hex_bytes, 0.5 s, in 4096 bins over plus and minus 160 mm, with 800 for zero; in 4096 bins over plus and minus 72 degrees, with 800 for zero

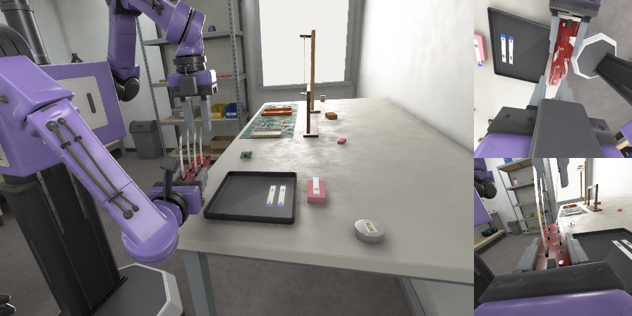R -127 242 528, 13 0 99, 99 0 -13, 49. L -101 142 579, 0 100 0, -99 0 15, 28. Camera 330, -3 37 93, 100 9 0

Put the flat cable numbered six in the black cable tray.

8008008008008008009528037FE805800800800FFF
